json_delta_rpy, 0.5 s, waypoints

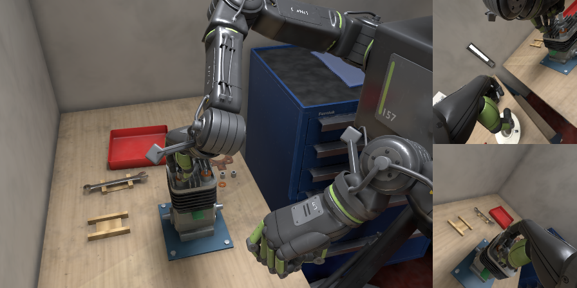R 503 -162 204, 2 -19 -98, 12 -97 19, 16, tips 14 31 124, 24 62 125, 5 62 125, -10 42 57, -22 41 52. L 435 137 232, 0 0 -100, -92 39 0, 18, tips 17 -23 106, 17 -70 108, 6 -44 74, -10 -40 66, -21 -39 60. Base. Camera 666 440 706, -31 -76 -57, -93 38 0

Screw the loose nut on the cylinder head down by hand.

{"right": {"position": {"x": -0.6, "y": -1.6, "z": 0.2}, "rotation": {"roll": 7.8, "pitch": 1.3, "yaw": 60.8}, "thumb": {"thumb_x": 0.6, "thumb_y": 0.1, "thumb_z": 0.8}, "index": {"index_x": -1.0, "index_y": 0.4, "index_z": 0.0}, "middle": {"middle_x": 1.0, "middle_y": 1.5, "middle_z": 0.0}, "ring": {"ring_x": 0.1, "ring_y": -1.2, "ring_z": 6.7}, "little": {"little_x": 0.2, "little_y": -1.4, "little_z": 6.4}}, "left": {"position": {"x": -0.1, "y": -0.9, "z": 0.4}, "rotation": {"roll": 0.1, "pitch": 0.0, "yaw": 0.0}, "thumb": {"thumb_x": 0.1, "thumb_y": 0.5, "thumb_z": 0.1}, "index": {"index_x": 0.0, "index_y": -0.1, "index_z": 0.0}, "middle": {"middle_x": 0.0, "middle_y": -0.1, "middle_z": -0.4}, "little": {"little_x": 0.3, "little_y": 0.0, "little_z": 0.1}}}
